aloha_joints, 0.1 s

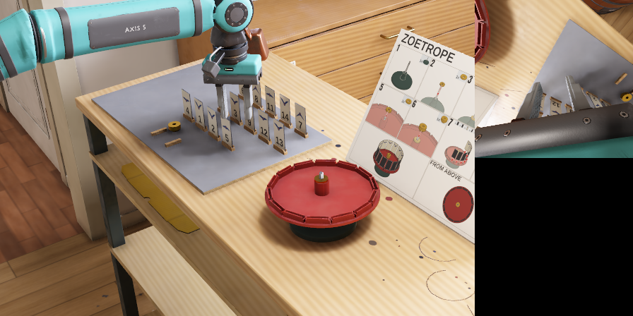R joints -3 2 92 -1 85 -51, 683 28 148, 0 -1 -100, -80 59 0, 40. Camera 178 -1332 888, 30 81 -51, 92 -39 -8
[-0.049, 0.041, 1.608, -0.010, 1.491, -0.884, 0.36]

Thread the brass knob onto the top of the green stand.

[-0.143, 0.026, 1.645, 0.002, 1.470, -1.237, 0.36]
